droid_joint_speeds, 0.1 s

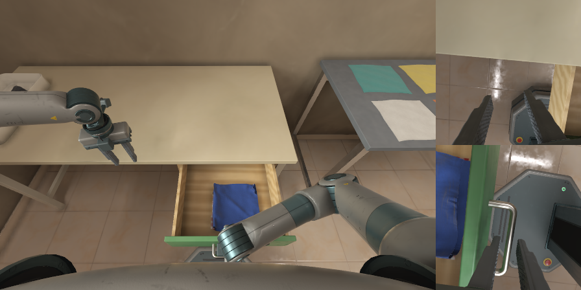R joints 39 20 -110 130 -148 96 25, 189 -42 725, -3 -1 -100, -100 -1 3, 27. L joints 91 61 -114 123 -103 71 -102, 472 334 912, 0 0 -100, 24 -97 0, 51. Torso joints 786. Base. Head 0 55. Camera 127 2 1500, 57 0 -82, 0 -100 0

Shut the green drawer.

[-0.07, 0.01, -0.09, -0.17, -0.21, -0.13, -0.04, 0.79, 0.00, 0.00, 0.00, 0.00, 0.00, 0.00, 0.00, 0.60, 0.000, 0.000, 0.000, 0.00, 0.00, 0.00]
